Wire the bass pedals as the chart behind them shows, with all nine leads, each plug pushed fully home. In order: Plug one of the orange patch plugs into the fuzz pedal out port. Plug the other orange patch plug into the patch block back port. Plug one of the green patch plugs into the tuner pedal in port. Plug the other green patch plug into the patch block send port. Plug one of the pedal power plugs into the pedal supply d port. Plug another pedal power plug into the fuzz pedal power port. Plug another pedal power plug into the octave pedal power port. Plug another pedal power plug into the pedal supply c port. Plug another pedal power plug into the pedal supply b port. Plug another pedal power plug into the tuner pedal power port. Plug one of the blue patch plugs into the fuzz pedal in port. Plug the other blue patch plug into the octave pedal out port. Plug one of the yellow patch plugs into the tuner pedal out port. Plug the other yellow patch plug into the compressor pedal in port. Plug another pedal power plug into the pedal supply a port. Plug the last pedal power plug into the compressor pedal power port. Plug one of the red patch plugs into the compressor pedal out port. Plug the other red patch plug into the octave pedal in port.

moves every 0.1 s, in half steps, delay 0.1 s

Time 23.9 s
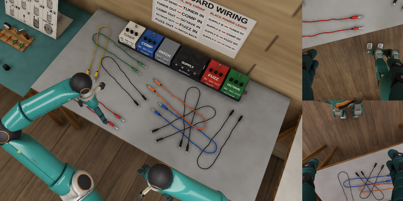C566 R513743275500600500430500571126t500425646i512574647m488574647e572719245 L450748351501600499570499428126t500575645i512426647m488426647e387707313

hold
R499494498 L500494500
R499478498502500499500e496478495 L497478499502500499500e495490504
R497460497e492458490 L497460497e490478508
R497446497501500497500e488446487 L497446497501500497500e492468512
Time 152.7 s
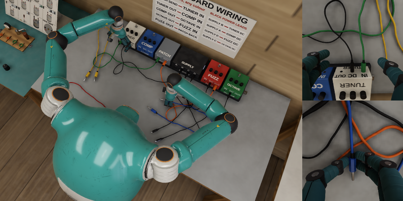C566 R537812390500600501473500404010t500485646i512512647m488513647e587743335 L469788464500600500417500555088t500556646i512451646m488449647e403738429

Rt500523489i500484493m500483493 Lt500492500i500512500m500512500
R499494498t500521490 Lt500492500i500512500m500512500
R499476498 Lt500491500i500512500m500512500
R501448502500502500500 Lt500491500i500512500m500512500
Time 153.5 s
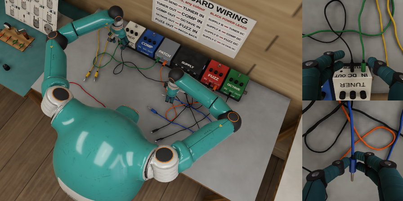C566 R538798390500600501465501406006t500488645i512510646m488512646e589736334 L469788464500600500417500555041t500535646i512478647m488477647e403738429

R575488515500596500500e516490472 Lt500496499i500501500m500502499
R577496514498600501500e513496474 Lt500494498i500506499m500506498
R576502512498600501500e512498477 Lt500496500i500501500m500501500
R577502514500602500500 Lt500495499i500503499m500503499
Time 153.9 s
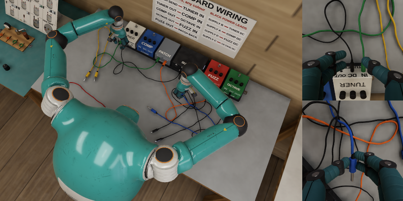C566 R553794393500600500414500449006t500488645i512510646m488512646e592733329 L469788464500600500417500555027t500525645i512481646m488481646e402737429

R577500514502602499500 Lt500488497i500508498m500508498
R573506519502592499500 Lt500499500i500501500m500501500
R568518526500576500500 Lt500494498i500504499m500503499
R552526530500552500500 Lt500504502i500495501m500494501
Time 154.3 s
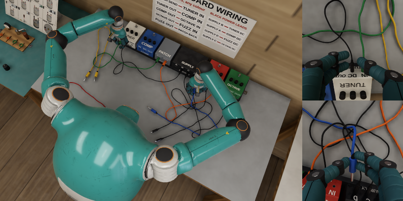C566 R570794396500600500402500520006t500488645i512510646m488512646e594733325 L469788464500600500417500555012t500516643i512487645m488487645e402737429

R533528530499524498500 Li500495501m500495501
R514522520
R505510509502500499500 Lm500498501
hold
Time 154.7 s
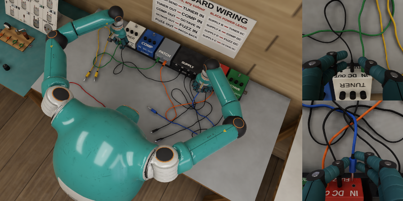C566 R577800402500600499410500543006t500488645i512510646m488512646e592736329 L469788464500600500417500555020t500519645i512482646m488482646e402737429

hold
hold
R502508512505496497500
R507514524509492495500
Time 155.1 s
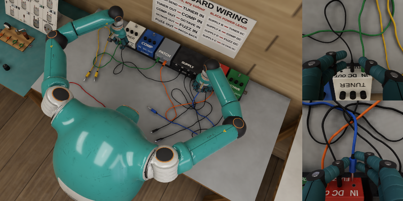C566 R578800402500600500410500543006t500488645i512510646m488512646e592737329 L469788464500600500417500555021t500520645i512481646m488481647e402737429

R509512525506494494500
R509504520
R507498512
hold
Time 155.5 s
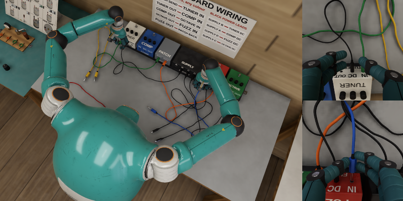C566 R579802407503600504408501540006t500488645i512511646m488512646e591738331 L469788464500600500417500555021t500520645i512481646m488481647e402737429

R500500500
hold
R501500502
R505500509
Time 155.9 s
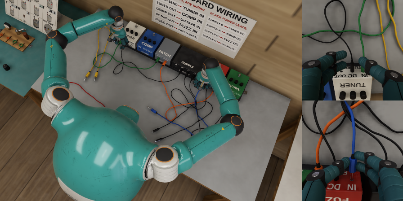C566 R580802408503600505408501540006t500488645i512511646m488512646e591738331 L469788464500600500417500555021t500520645i512481646m488481647e402737429

R509500516
R512500521
R514500524
R511500524
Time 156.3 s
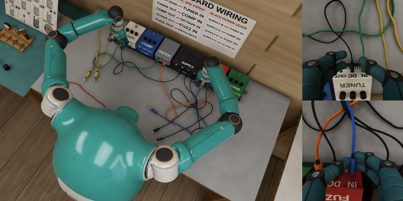C566 R581802410503600504408501540006t500488645i512511646m488512646e589738334 L469788464500600500417500555021t500520645i512481646m488481647e402737429

R513498523
R511498519
R509500516
hold
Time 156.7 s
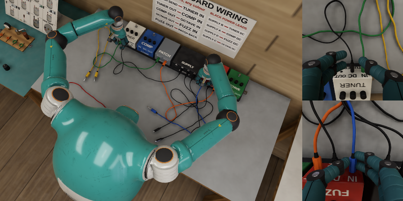C566 R583802413503600504408501540006t500488645i512511646m488512646e587738337 L469788464500600500417500555021t500520645i512481646m488481647e402737429

hold
R502500503
R500498500
R499500498
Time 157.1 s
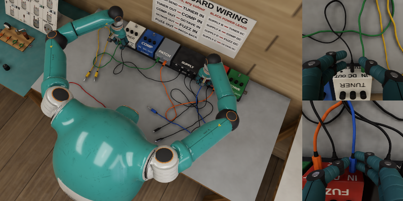C566 R583802413503600504408501540006t500488645i512511646m488512646e587738337 L469788464500600500417500555021t500520645i512481646m488481647e402737429

hold
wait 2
Rt500513494i500490496m500489496
Rt500502498i500500499m500499499
Rt500494500i500507500m500506500
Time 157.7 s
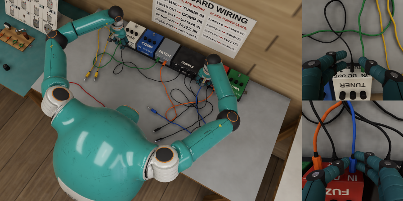C566 R583802413503600505408501540007t500487645i512511646m488512646e588738336 L469788464500600500417500555021t500520645i512481646m488481647e402737429

R500500500t500493500i500509500m500507500
Rt500493500i500509500m500507500
Ri500504500m500504500
Rm500501500
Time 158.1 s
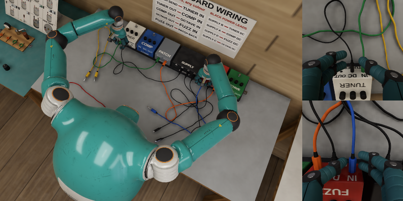C566 R583802413503600505408501540021t500481645i512519646m488519646e588738336 L469788464500600500417500555021t500520645i512481646m488481647e402737429

Rt500498501i500499500
hold
hold
hold
R502496499t500499501e502490499
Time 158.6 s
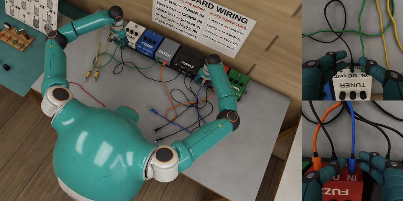C566 R583802413503600504408501540021t500480645i512519646m488519646e588738336 L469788464500600500417500555021t500520645i512481646m488481647e402737429

R499478498
R493458495501496502500t500498501
R464454481501480502500t500499500
R435460466498464501500t500501499
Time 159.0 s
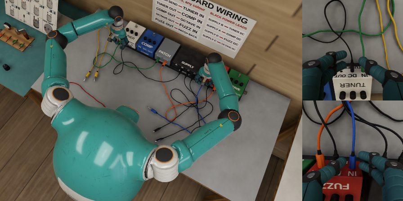C566 R582797413503600505408501539022t500479646i512519646m488519646e589735335 L469788464500600500417500555021t500520645i512481646m488481647e402737429

R412478454496452500500
R402492450497446502500
R399500447497442502500
R400500449497442502500e500496500
